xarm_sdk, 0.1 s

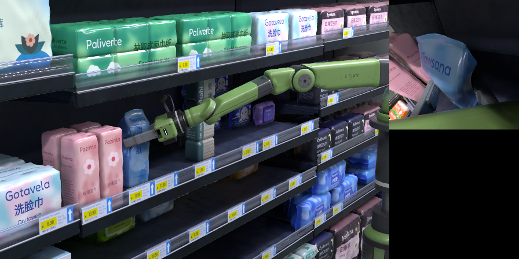R 517 619 124, 73 59 -34, 63 -78 0, 52. Camera -641 1851 572, 58 -78 -24, -80 -60 1
arm.set_servo_cartesian([517.4, 619.5, 123.6, -179.8, -70.0, 39.0])
arm.set_gripper_position(424)

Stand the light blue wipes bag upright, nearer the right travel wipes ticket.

arm.set_servo_cartesian([515.6, 618.1, 127.6, -180.0, -70.0, 39.1])
arm.set_gripper_position(352)
